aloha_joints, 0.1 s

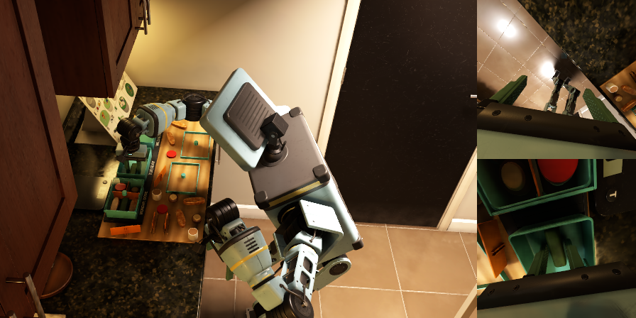R joints 115 42 -79 82 -94 97 -39, 590 -284 30, 1 1 -100, 98 -21 1, 33. L joints 143 69 -76 125 121 -114 84, 343 318 208, 0 0 -100, 35 -94 0, 110. Torso joints 390. Base. Camera 518 1207 1446, -17 -72 -67, -98 18 6
[2.498, 1.202, -1.325, 2.175, 2.105, -1.991, 1.462, 1.00, 2.004, 0.738, -1.385, 1.428, -1.634, 1.701, -0.677, 0.30, 0.390, 0.000, 0.000, 0.000]

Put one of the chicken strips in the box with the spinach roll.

[2.498, 1.203, -1.325, 2.175, 2.105, -1.991, 1.461, 1.00, 2.019, 0.736, -1.379, 1.426, -1.626, 1.717, -0.676, 0.30, 0.390, 0.000, 0.000, 0.000]
